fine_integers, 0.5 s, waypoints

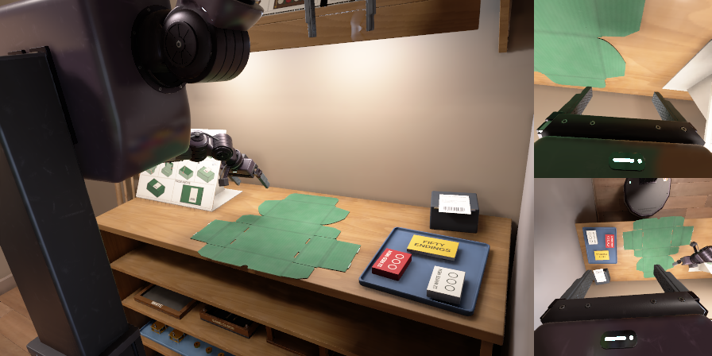R 410 -307 1367, 0 0 -100, 0 100 0, 110. L 622 107 903, 60 -3 -80, 2 100 -2, 110. Base. Camera -371 -579 1368, 79 50 -35, 49 -86 -12
40974,-30711,136657,-7,-31393,-32,11000,62231,10743,90321,242,25022,-310,11000,0,0,0

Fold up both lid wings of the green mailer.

40967,-30728,136647,-6,-31388,-31,11000,61446,11689,89030,82,25270,-55,11000,1,-4,3
